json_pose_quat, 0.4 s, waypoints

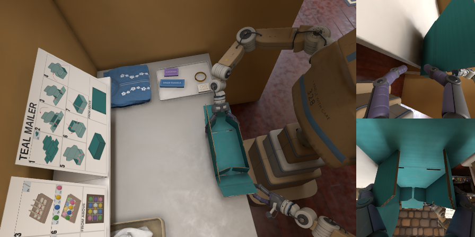R 435 -101 847, 0 77 -64, -100 0 0, 126, tips 0 -88 137, 0 83 140. L 372 217 835, 61 -64 -47, 15 -49 86, 35, tips 0 26 146, 0 -26 147. Base. Camera 648 360 1942, 1 -46 -89, -99 14 -9
{"right": {"position": [0.435, -0.101, 0.847], "rotation": [0.301, -0.639, 0.642, 0.299], "gripper": 0.126, "thumb": [0.000, -0.088, 0.137], "index": [0.000, 0.083, 0.140]}, "left": {"position": [0.372, 0.217, 0.835], "rotation": [0.452, 0.828, 0.223, 0.246], "gripper": 0.035, "thumb": [0.000, 0.026, 0.146], "index": [0.000, -0.026, 0.147]}, "base": [0.000, 0.000, 0.000]}

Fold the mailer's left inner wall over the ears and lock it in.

{"right": {"position": [0.434, -0.101, 0.843], "rotation": [0.298, -0.644, 0.637, 0.301], "thumb": [0.000, -0.065, 0.146], "index": [0.000, 0.044, 0.150]}, "left": {"position": [0.381, 0.180, 0.876], "rotation": [0.414, 0.894, 0.083, 0.151], "gripper": 0.037, "thumb": [0.000, 0.027, 0.146]}}
